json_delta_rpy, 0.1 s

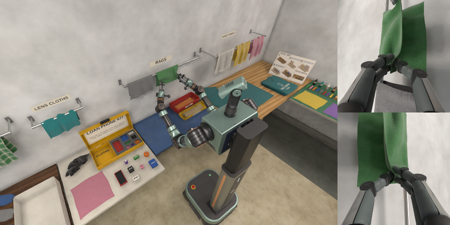R 726 -101 1226, 78 46 43, -48 -1 88, 0, tips 0 -7 146, 12 5 147, -12 5 148. L 718 89 1225, 74 -55 39, 48 2 -88, 0, tips 0 7 147, 12 -7 148, -12 -4 148. Base. Camera -386 718 2072, 62 -39 -69, -55 -83 -3

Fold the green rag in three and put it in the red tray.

{"right": {"position": {"x": -3.2, "y": -0.4, "z": 14.3}, "rotation": {"roll": -0.4, "pitch": 2.2, "yaw": -0.1}}, "left": {"position": {"x": -3.2, "y": -0.5, "z": 14.6}, "rotation": {"roll": 0.3, "pitch": 2.3, "yaw": 0.0}}}
